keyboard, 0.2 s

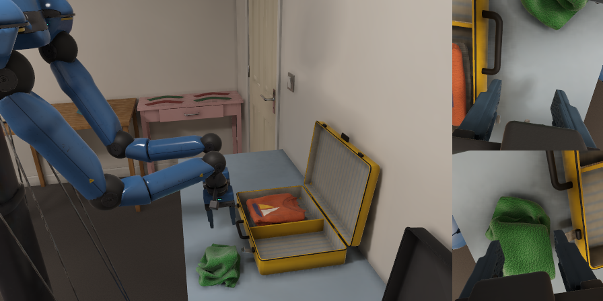R -38 690 1000, 8 99 7, 99 -8 8, 61. L -51 691 1125, 8 99 -6, -99 8 -9, 61. Base. Camera 831, -1 40 92, 100 4 0

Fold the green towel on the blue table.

B -1 0 0.0
